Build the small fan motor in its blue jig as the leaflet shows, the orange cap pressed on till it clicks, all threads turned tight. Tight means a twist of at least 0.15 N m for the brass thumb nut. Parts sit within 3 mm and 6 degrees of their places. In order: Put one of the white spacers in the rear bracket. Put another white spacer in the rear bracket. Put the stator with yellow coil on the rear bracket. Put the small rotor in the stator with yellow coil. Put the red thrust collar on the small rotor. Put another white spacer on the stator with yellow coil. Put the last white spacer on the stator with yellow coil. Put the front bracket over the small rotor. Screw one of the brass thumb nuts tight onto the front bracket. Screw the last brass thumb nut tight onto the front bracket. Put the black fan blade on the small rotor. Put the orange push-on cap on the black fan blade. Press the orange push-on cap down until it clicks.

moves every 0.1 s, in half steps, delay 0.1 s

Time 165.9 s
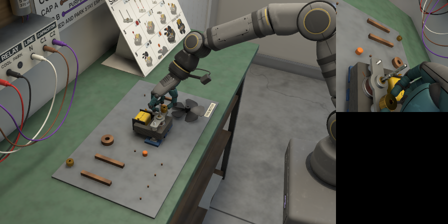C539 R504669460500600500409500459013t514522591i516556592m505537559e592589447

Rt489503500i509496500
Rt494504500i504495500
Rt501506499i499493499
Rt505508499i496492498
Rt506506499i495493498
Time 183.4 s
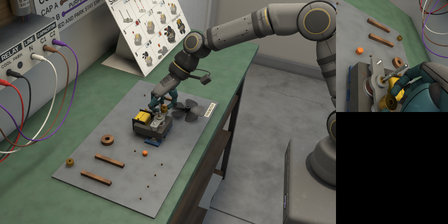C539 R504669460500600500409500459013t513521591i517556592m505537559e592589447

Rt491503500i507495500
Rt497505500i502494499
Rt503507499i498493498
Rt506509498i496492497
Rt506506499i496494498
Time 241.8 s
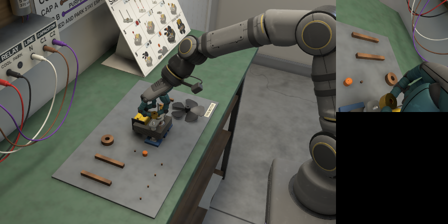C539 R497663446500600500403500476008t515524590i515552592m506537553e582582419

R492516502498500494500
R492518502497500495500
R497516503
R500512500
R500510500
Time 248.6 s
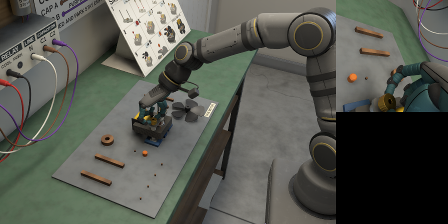C539 R496669446503600498403502476005t508526591i521550592m506537559e579584422

Rt508505497i496495497
R500502500
Rt504499499i498500499
Rt503498499i499503499
Rt502497500i499505500
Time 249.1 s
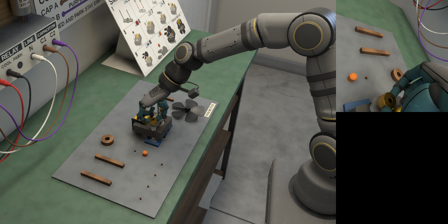C539 R497669447503600498403502476008t515524591i515552592m506537559e579584422

Rt500498500i501504500
Rt495499500i505502500
Rt490501500i509498500
Rt488502500i509496500
Rt492503500i506495500
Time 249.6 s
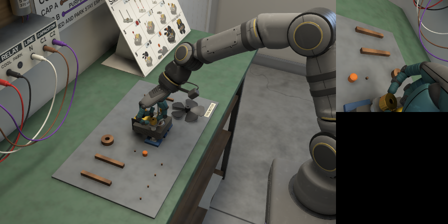C539 R496669446503600498403502476012t509522591i522555592m506537559e579584422

Rt498505499i501494499
Rt503508499i497492498
Rt505509498i495492497
Rt505505499i496495498
Rt505504499
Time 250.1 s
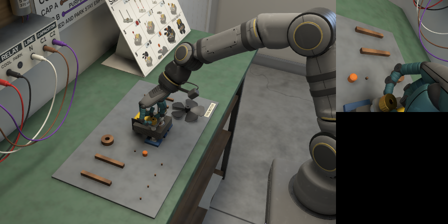C539 R496669446503600498403502476003t505528590i524549592m506537559e579584422

Rt506503498i496495497
Rt507503498i496496497
Rt507504498i495496497
Rt508504498i495495497
Rt508505497i496495497
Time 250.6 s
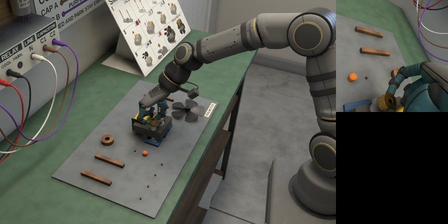C539 R496669447503600498403502476006t509526591i519551592m506537559e579584422

hold
Rt505506497
Rt503499500i499501500
Rt502497500i499504500
Ri499505500
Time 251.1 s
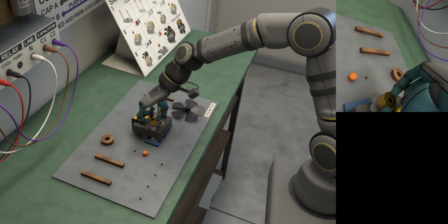C539 R497669447503600498403502476008t515524591i515552592m506537559e579584422

Rt497498499i503503499
Rt492500500i508500500
Rt489502500i511497500
Rt491503500i508496500
Rt496504499i503495499
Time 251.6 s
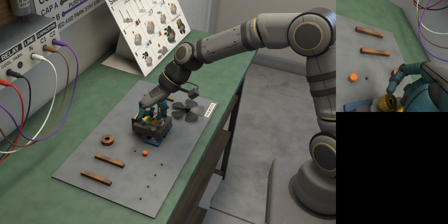C539 R496669446503600498403502476011t507523591i524554592m506537559e579584422

Rt501507499i498493499
Rt504508499i495492498
Rt505506499
Rt505504499
Rt506503498
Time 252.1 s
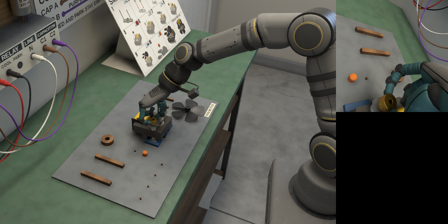C539 R496669446503600498403502476003t505528591i523549592m506537559e579584422

Rt506503498i496495497
Rt507503498i495496497
Rt507504498i494496497
Rt507505498
Rt507505497i497494497
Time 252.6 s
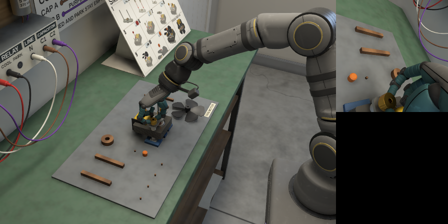C539 R496669447503600498403502476006t510526591i519551592m506537559e579584422

hold
Rt504499500i499500500
Rt503498500i499503500
Rt502497500i499505500
Rt499498499i501504499
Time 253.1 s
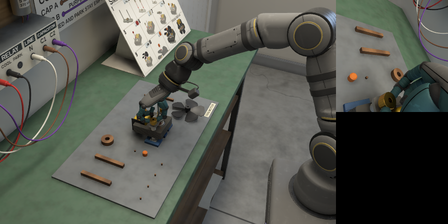C539 R497669447503600498403502476009t515524591i515553592m506537559e579584422

Rt494499500i506501500
Rt489501500i510498500
Rt489503500i510496500
Rt493504500i505495500
Rt500506499i500494499
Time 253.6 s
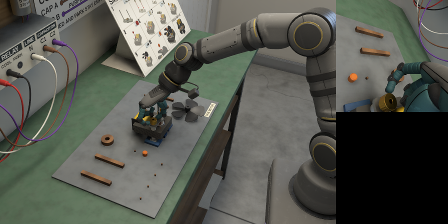C539 R496669446503600498403502476010t505523591i525553592m506537559e579584422

Rt504508498i496492498
Rt505508498i495492498
Rt505504499i496495498
hold
Rt506503498i496495497
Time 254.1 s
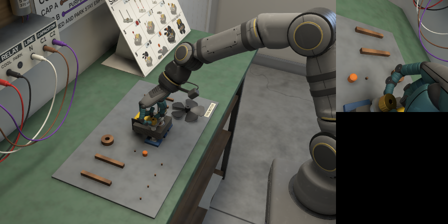C539 R496669446503600498403502476003t505528591i523549592m506537559e579584422

Rt507504498i496496497
Rt507504498i495496497
Rt508504498
Ri496495497
Rt507505497
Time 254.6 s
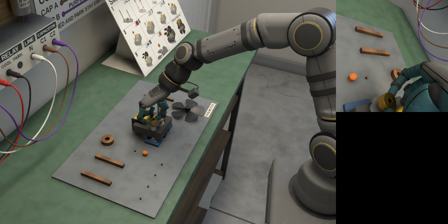C539 R496669447503600498403502476007t511525591i518551592m506537559e579584422

hold
Rt503499500i499502500
Rt502497500i500505500
Rt500497500
Rt496498499i504503499
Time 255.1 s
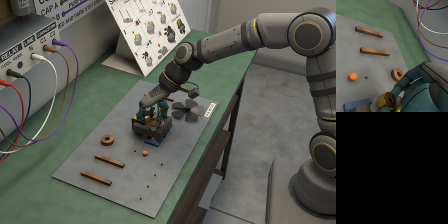C539 R497669447503600498403502476011t516523591i515554592m506537559e579584422

Rt491500500i509499500
Rt488502500i510496500
Rt491503500
Rt497505499i502494499
Rt503507499i498493498
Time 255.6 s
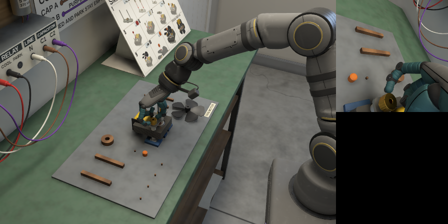C539 R496669446503600498403502476010t505523591i525553592m506537559e579584422

Rt505509499i495492498
Rt505505499
Rt505504499
Rt506504498i496495497
Rt507504498
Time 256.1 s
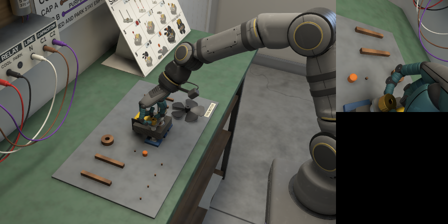C539 R496669446503600498403502476003t506527591i523549592m506537559e579584422

Rt507504498i495496497
Rt507504498
Rt507505497i495495497
Rt507505497
Rt506506497
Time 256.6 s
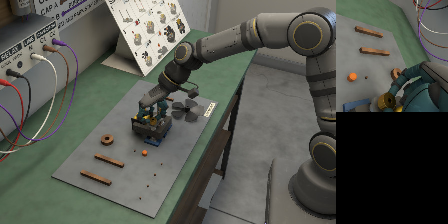C539 R496669447503600498403502476007t512525591i516552592m506537559e579584422

Rt503499500i499501500
Rt502498500i499504500
Rt501497500i499505500
Rt498498499i502503499
Rt493500499i507500499
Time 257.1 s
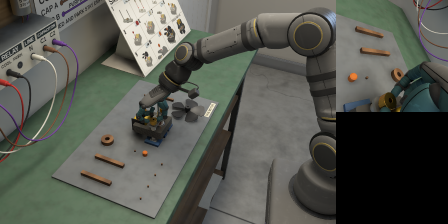C539 R497669447503600498403502476011t515523591i514555592m506537559e579584422

Rt489502500i511497500
Rt489503500
Rt494504500i504495500
Rt501506499i499493499
Rt505508499i496492498
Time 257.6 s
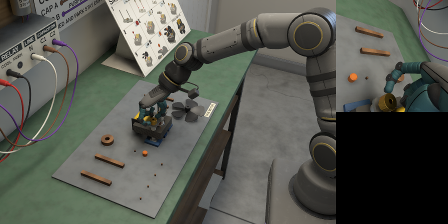C539 R496669446503600498403502476008t503524591i525553592m506537559e579584422

Rt506506499i496493498
Rt505504499i496495498
Rt505503498
Rt506503498i495496497
Rt507503498
